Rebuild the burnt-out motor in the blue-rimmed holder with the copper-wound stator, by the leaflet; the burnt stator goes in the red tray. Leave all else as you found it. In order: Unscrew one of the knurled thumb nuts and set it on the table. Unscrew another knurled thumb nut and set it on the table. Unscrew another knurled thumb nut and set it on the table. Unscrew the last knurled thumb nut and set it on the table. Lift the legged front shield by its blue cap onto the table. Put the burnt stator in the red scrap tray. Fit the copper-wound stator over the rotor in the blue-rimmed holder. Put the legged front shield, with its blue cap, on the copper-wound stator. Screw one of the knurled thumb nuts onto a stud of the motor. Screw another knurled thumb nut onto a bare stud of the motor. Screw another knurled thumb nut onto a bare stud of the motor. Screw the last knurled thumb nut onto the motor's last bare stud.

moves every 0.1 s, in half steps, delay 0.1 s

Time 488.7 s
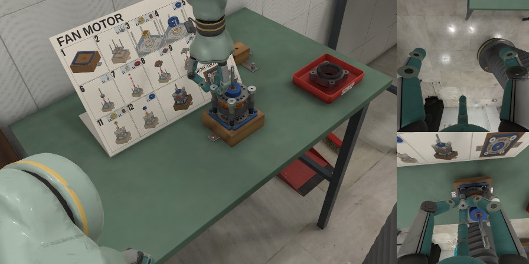C546 R499636422500600500600500492014t500485645i514507646m488509645e569567426 L467610286500600500536500593142t500582647i571459647m429459647e508558228

R503496499500620500500
R503496499500576500500
hold
hold
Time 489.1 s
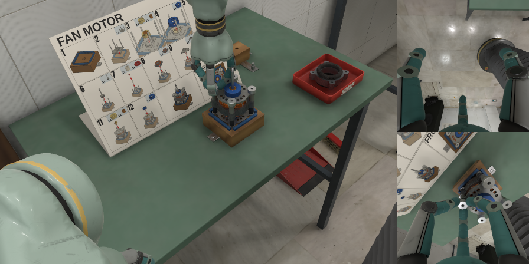C546 R499636422500600500576500436014t500485646i513507646m488508645e570568426 L467610286500600500536500593142t500582647i571459647m429459647e508558228

hold
hold
hold
Rm508492495
hold
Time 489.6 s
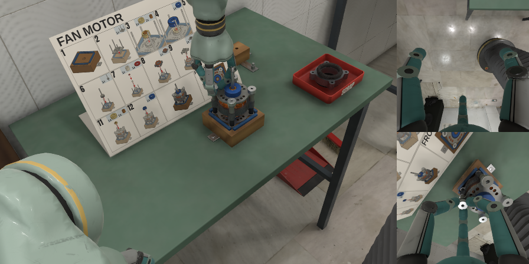C546 R499636422500600500575500434014t500485646i514507646m488508645e570568426 L467610286500600500536500593142t500582647i571459647m429459647e508558228

hold
hold
Rt500504499i495497498m504496498
R502496501500494500500t500501500i500499500m501500500
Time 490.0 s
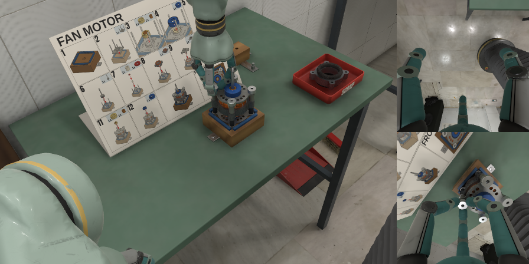C546 R499636422500600500576500434014t500484646i513507646m487508645e570568426 L467610286500600500536500593142t500582647i571459647m429459647e508558228

R502496501500460500500t500499500i501500500m499500500
R503496499500418500500
R503496499500380500500
R503496499500358500500m501500499
